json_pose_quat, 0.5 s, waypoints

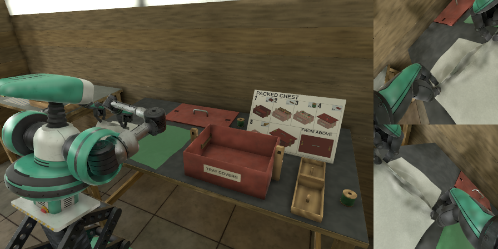R 533 125 876, -2 0 -100, 98 18 -2, 0, tips 15 38 123, 17 54 124, 7 45 65, -10 42 58, -22 41 53. L 536 322 878, -2 1 -100, -98 18 2, 0, tips 15 -39 123, 16 -55 124, 7 -45 66, -10 -42 58, -22 -41 53. Base. Camera -332 -797 1499, 77 44 -47, 47 -88 -6
{"right": {"position": [0.533, 0.125, 0.876], "rotation": [0.006, -0.641, -0.768, 0.005], "gripper": 0.000, "thumb": [0.015, 0.038, 0.123], "index": [0.017, 0.054, 0.124], "middle": [0.007, 0.045, 0.065], "ring": [-0.010, 0.042, 0.058], "little": [-0.022, 0.041, 0.053]}, "left": {"position": [0.536, 0.322, 0.878], "rotation": [0.005, 0.639, -0.769, -0.009], "gripper": 0.000, "thumb": [0.015, -0.039, 0.123], "index": [0.016, -0.055, 0.124], "middle": [0.007, -0.045, 0.066], "ring": [-0.010, -0.042, 0.058], "little": [-0.022, -0.041, 0.053]}, "base": [0.000, 0.000, 0.000]}

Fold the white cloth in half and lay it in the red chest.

{"right": {"position": [0.532, 0.124, 0.945], "thumb": [0.015, 0.040, 0.122], "index": [0.017, 0.052, 0.123], "middle": [0.007, 0.045, 0.066], "ring": [-0.011, 0.042, 0.058], "little": [-0.021, 0.041, 0.053]}, "left": {"position": [0.536, 0.322, 0.944], "thumb": [0.015, -0.042, 0.122], "index": [0.016, -0.052, 0.123], "little": [-0.021, -0.041, 0.054]}}
